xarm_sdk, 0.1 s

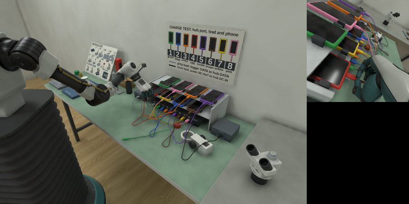R 405 -587 839, 15 -13 -98, -67 -74 0, 0, tips 17 38 106, 20 53 107, 7 44 66, -10 41 59, -21 40 54. Base. Camera -635 -708 1442, 85 8 -52, 7 -100 -4
arm.set_servo_cartesian([404.9, -586.6, 838.5, 179.9, -11.5, -42.3])
arm.set_gripper_position(0)
arm.move_thumb(17.3, 37.7, 105.8)
arm.move_index(20.0, 53.5, 107.2)
arm.move_middle(6.6, 44.1, 65.7)
arm.move_ring(-10.2, 41.3, 58.9)
arm.move_little(-21.5, 40.2, 53.9)
base.move(0.0, 0.0, 0.0)

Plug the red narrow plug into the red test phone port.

arm.set_servo_cartesian([405.4, -586.5, 841.3, 179.9, -11.5, -42.4])
arm.set_gripper_position(61)
arm.move_thumb(17.3, 30.7, 107.8)
arm.move_index(18.1, 63.5, 107.2)
arm.move_middle(5.9, 42.5, 72.9)
arm.move_ring(-10.2, 40.0, 65.0)
arm.move_little(-20.9, 39.4, 58.9)
base.move(0.1, -0.1, 0.0)
